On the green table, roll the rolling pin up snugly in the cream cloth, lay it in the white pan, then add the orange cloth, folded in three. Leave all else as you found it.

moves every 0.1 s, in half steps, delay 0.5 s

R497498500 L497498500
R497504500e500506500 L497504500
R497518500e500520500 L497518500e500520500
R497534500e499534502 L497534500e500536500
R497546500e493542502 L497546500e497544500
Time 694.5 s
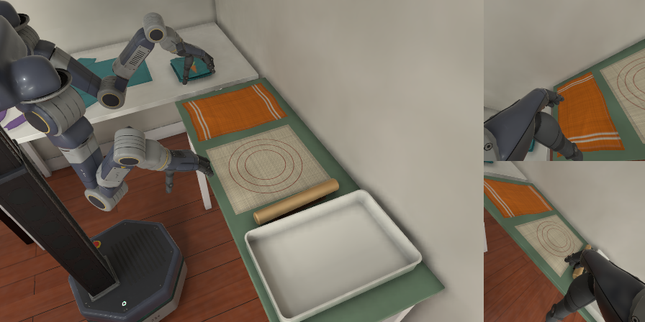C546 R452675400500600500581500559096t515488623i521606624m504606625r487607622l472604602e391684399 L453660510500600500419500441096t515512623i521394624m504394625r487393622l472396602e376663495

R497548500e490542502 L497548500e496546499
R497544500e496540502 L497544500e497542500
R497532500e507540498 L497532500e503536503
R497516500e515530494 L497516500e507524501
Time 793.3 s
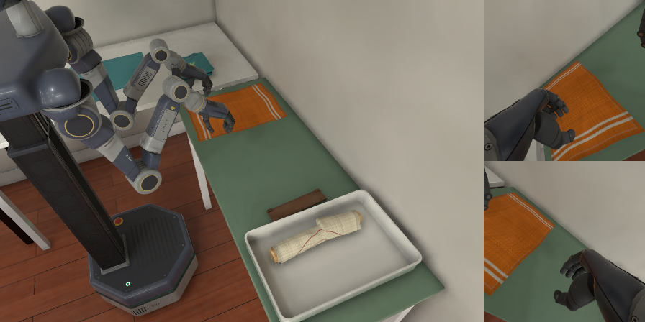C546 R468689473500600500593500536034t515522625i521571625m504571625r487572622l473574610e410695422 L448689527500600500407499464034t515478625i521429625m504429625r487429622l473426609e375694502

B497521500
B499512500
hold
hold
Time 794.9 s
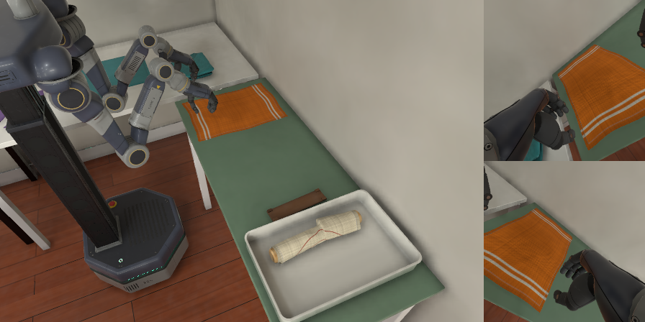C546 R454689500501600500593499537034t515522625i521571625m504571625r487572622l473574610e394695452 L434689553500600500407500464034t515478625i521429625m504429625r487429622l473426609e359694531

R545556518501504498500 L552556511500502497500
R537552514501504498500 L544552509500502497500
R527546511 L532544508501502498500
R519536508 L521536506
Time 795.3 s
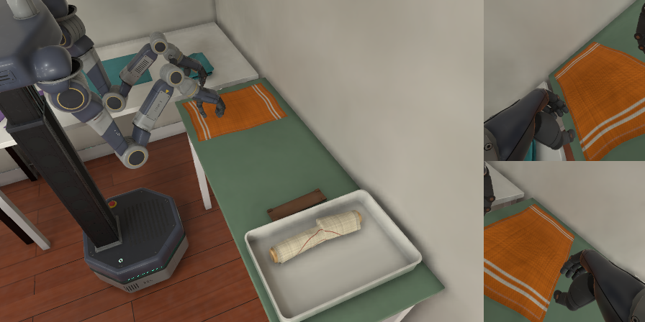C546 R462699503500600500594500535034t515522625i521571625m504571625r487572622l473574610e394695451 L443699555499600500406499466034t515478625i521429625m504429625r487429622l473426609e359694531

R512524504 L512526504
R507516501 L506516502
L502508501
hold
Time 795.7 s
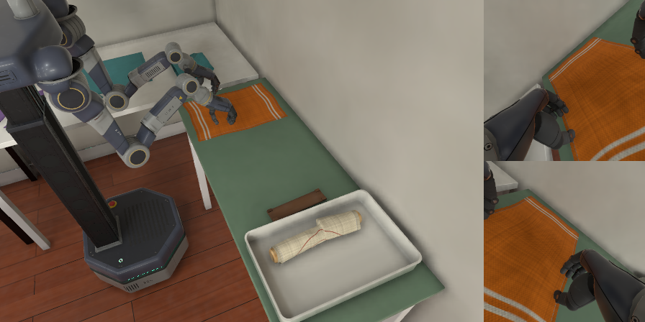C546 R471711507499600500595501532034t515522625i521571625m504571625r487572622l473574610e395695452 L454711558499600500405499467034t515478625i521429625m504429625r487429622l473426609e361693532

R497498500
hold
hold
hold
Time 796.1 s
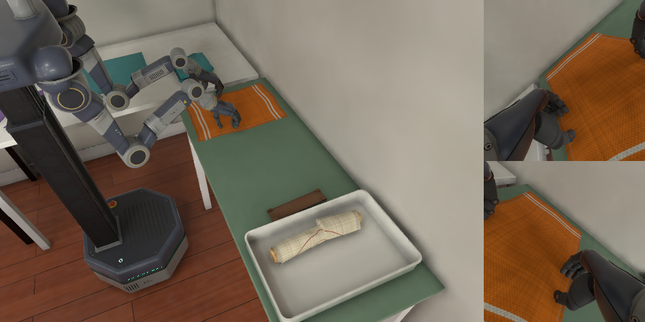C546 R474717508500600500595500532034t515522625i521571625m504571625r487572622l473574610e395695452 L457716559500600500405500468034t515478625i521429625m504429625r487429622l473426609e362693533

R498502499 L498500499
R498506499 L498504499
R498508499 L497510500
R497510500 L497512500
R497512500 L498512499
R497512500 L498512499i500499500m500499500
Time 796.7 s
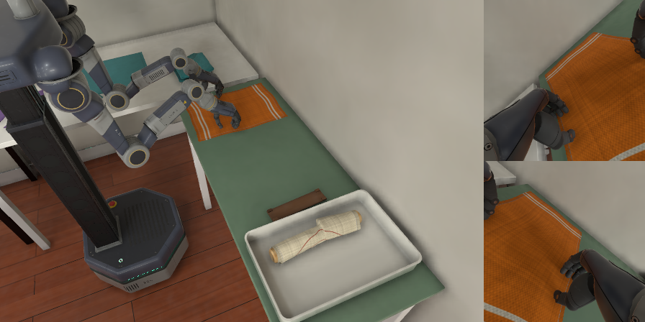C546 R474717508500600500595500532034t515522625i521571625m504571625r487572622l473574610e395695452 L457717559500600500405500468034t515478625i521429625m504429625r487429622l473426609e362693533

hold
R500514500m500501500
Lt501499500
hold
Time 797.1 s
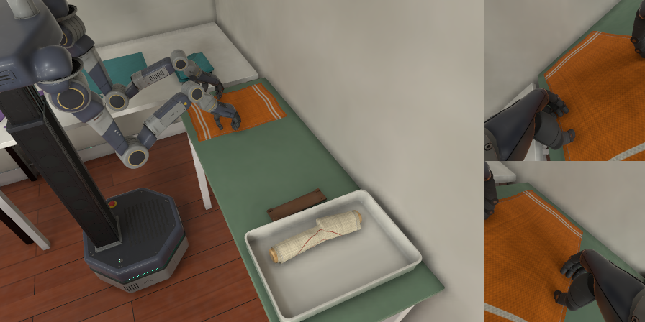C546 R474718508500600500595500532034t515522625i521571625m504571625r487572622l473574610e394695451 L457718559500600500405500468034t515478625i521429625m504429625r487429622l473426609e361694533

Rt501501500 L497512500
R498512499t501505500i500496500m500496500r500495500l500496500 Lt501494500i500504500m500504500r500505500l500505500
R497510500 L497508500
R497508500i500495500m500495500r500495500l500496500 Li500505500m500505500r500505500
